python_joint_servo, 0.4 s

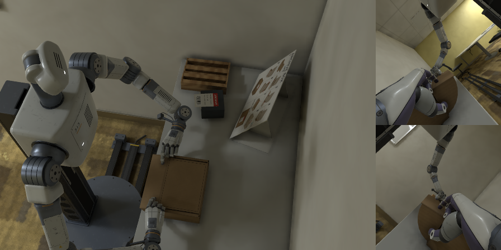R joints 12 37 -40 78 127 -72 -116, 375 -108 61, -3 70 -72, -18 70 69, 36, tips 15 13 124, 15 85 125, 6 44 71, -10 40 64, -21 39 58. L joints 11 39 -40 77 131 -73 -120, 371 125 56, -1 -72 -69, 16 68 -71, 35, tips 15 -17 124, 15 -90 125, 6 -44 68, -10 -41 61, -21 -40 55. Torso joints 770. Camera 686 -720 1793, -13 51 -85, 98 20 -3
right.servo_j([0.211, 0.651, -0.690, 1.368, 2.211, -1.257, -2.019])
right.gripper.move(0.036)
right.move_thumb(0.015, 0.013, 0.124)
right.move_index(0.015, 0.085, 0.125)
right.move_middle(0.006, 0.044, 0.071)
right.move_ring(-0.010, 0.040, 0.064)
right.move_little(-0.021, 0.039, 0.058)
left.servo_j([0.196, 0.682, -0.701, 1.338, 2.289, -1.268, -2.089])
left.gripper.move(0.035)
left.move_thumb(0.015, -0.017, 0.124)
left.move_index(0.015, -0.090, 0.125)
left.move_middle(0.006, -0.044, 0.068)
left.move_ring(-0.010, -0.041, 0.061)
left.move_little(-0.021, -0.040, 0.055)
torso.move(0.770)

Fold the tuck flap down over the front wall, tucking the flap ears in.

right.servo_j([0.190, 0.591, -0.654, 1.264, 2.284, -1.335, -2.103])
right.gripper.move(0.022)
right.move_thumb(0.015, 0.015, 0.124)
right.move_index(0.016, 0.081, 0.125)
right.move_middle(0.006, 0.044, 0.070)
right.move_ring(-0.010, 0.041, 0.062)
right.move_little(-0.021, 0.040, 0.057)
left.servo_j([0.180, 0.613, -0.669, 1.224, 2.360, -1.362, -2.169])
left.gripper.move(0.022)
left.move_thumb(0.015, -0.019, 0.124)
left.move_index(0.015, -0.086, 0.126)
left.move_little(-0.021, -0.041, 0.055)
